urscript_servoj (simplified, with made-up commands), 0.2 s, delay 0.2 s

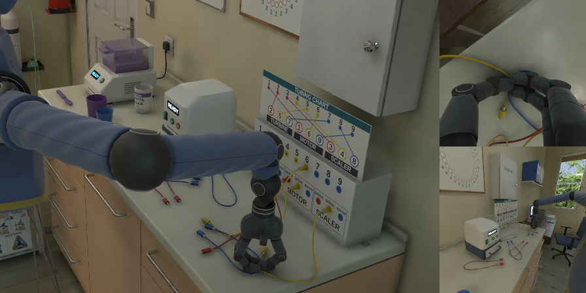R joints 116 66 -128 105 -73 6 -30, 682 -547 905, 1 1 -100, -91 41 0, 0, tips 0 -10 159, 15 5 159, -15 5 160. Torso joints 686. Base. Camera 79 -1747 1909, 33 84 -44, 94 -34 5
servoj([2.0270, 1.1493, -2.2424, 1.8268, -1.2733, 0.1088, -0.5196])
rq_move(255)
set_thumb([0.000, -0.010, 0.159])
set_index([0.015, 0.005, 0.159])
set_middle([-0.015, 0.005, 0.160])
set_torso([0.686])
set_base([0.000, 0.000, 0.0000])

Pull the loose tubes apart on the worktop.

servoj([2.0273, 1.1494, -2.2422, 1.8260, -1.2740, 0.1089, -0.5208])
rq_move(222)
set_thumb([0.000, -0.024, 0.159])
set_index([0.015, 0.022, 0.160])
set_middle([-0.015, 0.022, 0.160])
set_base([0.000, 0.000, -0.0001])
